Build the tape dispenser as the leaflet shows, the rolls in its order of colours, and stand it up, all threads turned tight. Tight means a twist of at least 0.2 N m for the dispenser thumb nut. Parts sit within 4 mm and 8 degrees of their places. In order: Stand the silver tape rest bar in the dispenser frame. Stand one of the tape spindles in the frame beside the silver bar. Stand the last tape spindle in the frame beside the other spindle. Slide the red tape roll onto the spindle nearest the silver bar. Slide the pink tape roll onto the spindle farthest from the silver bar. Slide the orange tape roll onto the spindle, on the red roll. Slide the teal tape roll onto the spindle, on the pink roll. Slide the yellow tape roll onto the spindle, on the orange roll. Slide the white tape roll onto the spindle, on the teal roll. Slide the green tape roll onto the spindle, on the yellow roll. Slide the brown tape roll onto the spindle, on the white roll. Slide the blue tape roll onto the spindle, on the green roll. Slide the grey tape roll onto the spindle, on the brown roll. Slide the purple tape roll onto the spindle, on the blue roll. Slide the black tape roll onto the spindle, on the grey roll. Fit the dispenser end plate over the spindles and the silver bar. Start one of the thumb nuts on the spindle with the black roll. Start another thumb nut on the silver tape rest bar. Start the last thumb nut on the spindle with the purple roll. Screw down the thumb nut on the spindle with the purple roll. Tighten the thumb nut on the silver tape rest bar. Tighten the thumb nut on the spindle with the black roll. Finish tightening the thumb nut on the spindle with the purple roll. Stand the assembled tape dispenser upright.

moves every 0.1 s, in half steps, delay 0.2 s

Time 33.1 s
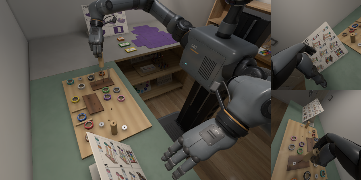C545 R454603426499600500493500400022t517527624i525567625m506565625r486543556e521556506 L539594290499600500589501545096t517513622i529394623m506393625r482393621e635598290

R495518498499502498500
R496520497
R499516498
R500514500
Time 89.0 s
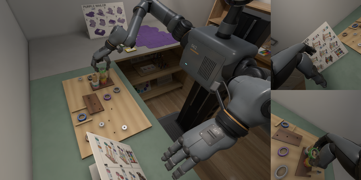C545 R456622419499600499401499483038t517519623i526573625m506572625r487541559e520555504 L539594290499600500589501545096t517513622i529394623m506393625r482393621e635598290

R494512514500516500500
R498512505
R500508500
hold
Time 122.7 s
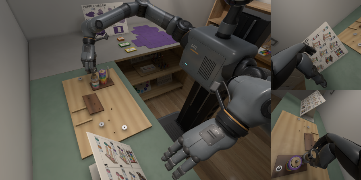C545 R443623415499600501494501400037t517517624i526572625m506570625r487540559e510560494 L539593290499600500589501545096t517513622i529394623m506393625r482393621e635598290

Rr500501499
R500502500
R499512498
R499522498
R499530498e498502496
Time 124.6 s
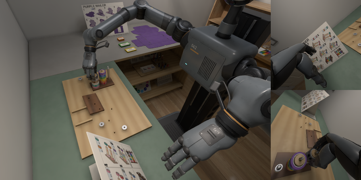C545 R443634414498600501493501400040t517516624i526573625m506571625r487542557e509563493 L539593290499600500589501545096t517513622i529394623m506393625r482393621e635598290

R501472497498506501500t500495500i501506500m500507500r500500502
R501454488497518499500t500490500i501511500m500513500r500499505
R505460460496538500500t500487500i501515500m500517500r500499505
R508478431492554502500t500484500i502517500m500518500r500499506e505468493
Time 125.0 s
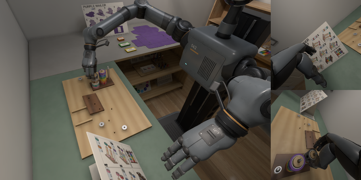C545 R443630414498600500490500401048t517512624i526578625m506576625r487542558e509562493 L539594290500600500589501545096t517513622i529394623m506393625r482393621e635598290

R508504427493554504500t500485499i501516500m500518500r500500505e499466480
R506524437493548504500i501509500r500500504e493476472
R506536445493542504500i500505499e488496475
R507542447493540504500e480524478
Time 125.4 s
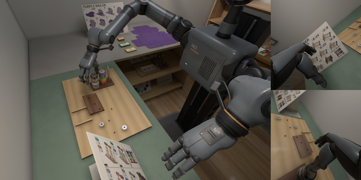C545 R444627400497600497454495411089t516494624i528599625m506599625r487540565e510556492 L539593290499600500589501545096t517513622i529394623m506393625r482393621e635598290

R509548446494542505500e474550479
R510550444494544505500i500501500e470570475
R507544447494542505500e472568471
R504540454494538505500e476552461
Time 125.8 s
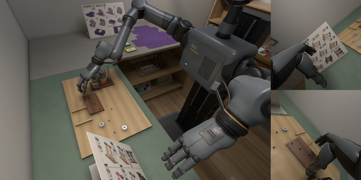C545 R446636389493600494429491430094t516491623i529602624m506602625r487540566e506560486 L539593290499600500589501545096t517513622i529394623m506393625r482393621e635598290

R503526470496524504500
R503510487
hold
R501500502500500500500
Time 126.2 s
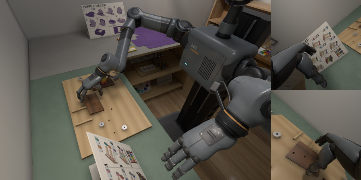C545 R446643380488599493416486448094t516491623i529602625m506602625r487540566e501570479 L539594290499600500589501545096t517513622i529394623m506393625r482393621e635598290

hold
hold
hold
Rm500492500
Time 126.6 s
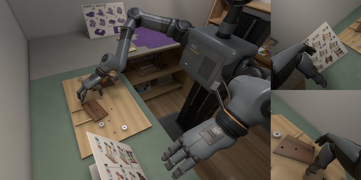C545 R446643380488599493416486448094t516491623i529602625m506602625r487540566e501571479 L539593290499600500589501545096t517513622i529394623m506393625r482393621e635598290

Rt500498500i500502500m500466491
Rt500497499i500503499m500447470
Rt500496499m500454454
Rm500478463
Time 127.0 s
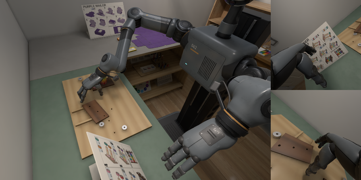C545 R447643380488599493416486448085t516490623i529604624m506579621r487540566e501571479 L539593290499600500589501545096t517513622i529394623m506393625r482393621e635598290

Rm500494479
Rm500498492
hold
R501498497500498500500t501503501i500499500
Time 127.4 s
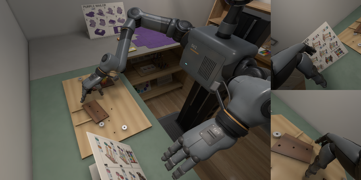C545 R447643380488599493416486448070t516487622i529602625m506545577r487540566e501571479 L539593290499600500589501545096t517513622i529394623m506393625r482393621e635598290

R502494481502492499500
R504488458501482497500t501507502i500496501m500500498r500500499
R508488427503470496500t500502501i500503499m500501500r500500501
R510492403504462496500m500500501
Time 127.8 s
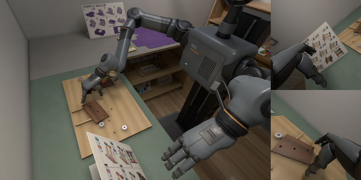C545 R447642377489599493418487444064t517490623i528597626m506543575r487540566e501570478 L539593290499600500589501545096t517513622i529394623m506393625r482393621e635598290

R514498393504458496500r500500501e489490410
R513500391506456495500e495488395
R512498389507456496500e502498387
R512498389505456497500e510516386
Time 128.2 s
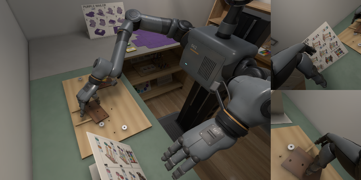C545 R449641356495600494437492423062t517491623i528597626m506544575r487540567e498569463 L539594290499600500589501545096t517513622i529394623m506393625r482393621e635598290

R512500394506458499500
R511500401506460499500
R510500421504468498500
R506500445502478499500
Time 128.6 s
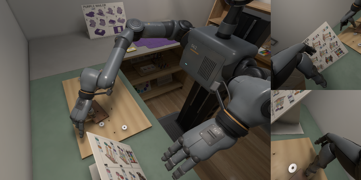C545 R452641333499600499465498406063t517491623i528597626m506543575r487540567e500572437 L539593290499600500589501545096t517513622i529394623m506393625r482393621e635598290

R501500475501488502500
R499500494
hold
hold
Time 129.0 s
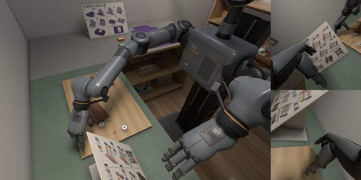C545 R453642322500600500479500402063t517491623i528597626m506543575r487540567e508581418 L539594290499600500589501545096t517513622i529394623m506393625r482393621e635598290

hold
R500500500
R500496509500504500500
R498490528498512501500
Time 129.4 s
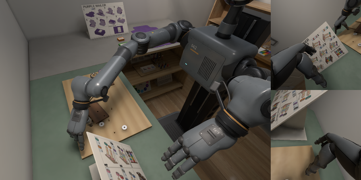C545 R453641323499600500479500402063t517491623i528597626m506543575r487540567e508581418 L539594290499600500589501545096t517513622i529394623m506393625r482393621e635598290

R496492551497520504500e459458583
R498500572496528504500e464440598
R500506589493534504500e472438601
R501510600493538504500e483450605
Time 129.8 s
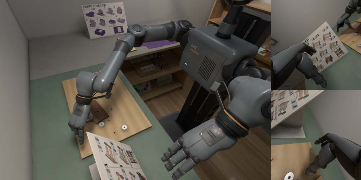C545 R452640330497600499468498405063t517491623i528597626m506543575r487540567e503575429 L539594290499600500589501545096t517513622i529394623m506393625r482393621e635598290

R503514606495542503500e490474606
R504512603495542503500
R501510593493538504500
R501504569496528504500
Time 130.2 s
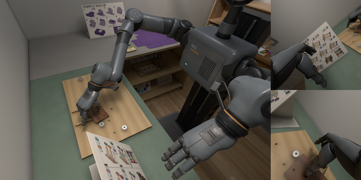C545 R452642352493600496442492419063t517491623i528597626m506543575r487540567e498565452 L539594290499600500589501545096t517513622i529394623m506393625r482393621e635598290

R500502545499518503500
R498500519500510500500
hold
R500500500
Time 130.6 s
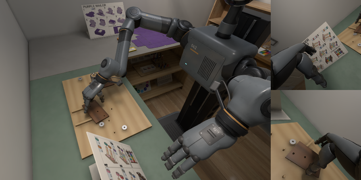C545 R452643366489599494428488432063t517491623i528597626m506543575r487540567e499567468 L539593290499600500589501545096t517513622i529394623m506393625r482393621e635598290

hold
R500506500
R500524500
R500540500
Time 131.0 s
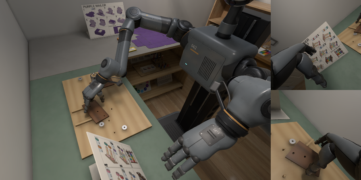C545 R452643366489599494428488432063t517491623i528597626m506543575r487540567e499567468 L539593290499600500589501545096t517513622i529394623m506393625r482393621e635598290

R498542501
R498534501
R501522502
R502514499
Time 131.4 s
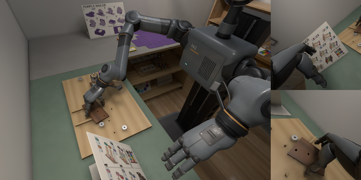C545 R452651366489599494428489432063t517491623i528597626m506543575r487540567e498572467 L539594290499600500589501545096t517513622i529394623m506393625r482393621e635598290

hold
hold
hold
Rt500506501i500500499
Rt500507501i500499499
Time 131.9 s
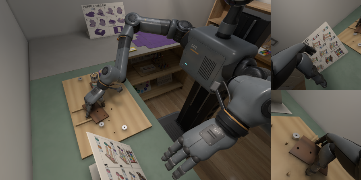C545 R452654366489599494428488432063t517491623i528597626m506543575r487540567e498574467 L539593290499600500589501545096t517513622i529394623m506393625r482393621e635598290

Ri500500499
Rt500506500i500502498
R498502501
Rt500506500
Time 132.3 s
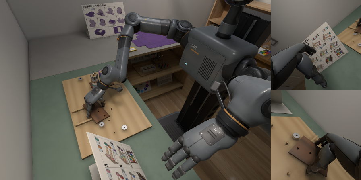C545 R453653366490599494428489432057t516495623i528593627m506543575r487540567e498574467 L539593290499600500589501545096t517513622i529394623m506393625r482393621e635598290

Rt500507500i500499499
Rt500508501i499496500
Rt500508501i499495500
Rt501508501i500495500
